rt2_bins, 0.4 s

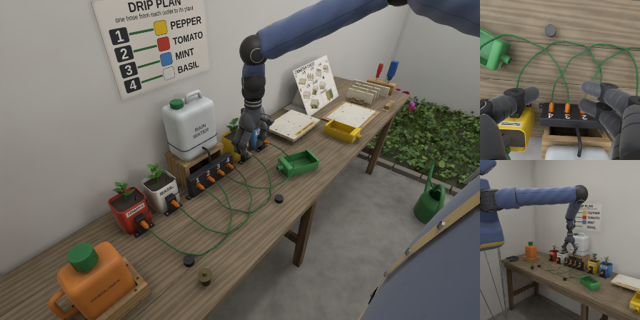R 765 -269 984, 0 1 -100, -13 99 1, 60, tips 0 -42 168, 15 40 169, -15 40 169. Base. Camera 165 292 1566, 61 -51 -61, -65 -76 -2

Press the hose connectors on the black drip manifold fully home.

0 165 145 100 127 130 126 199 128 138 121 128 116 120 128 116 120 128 128 128
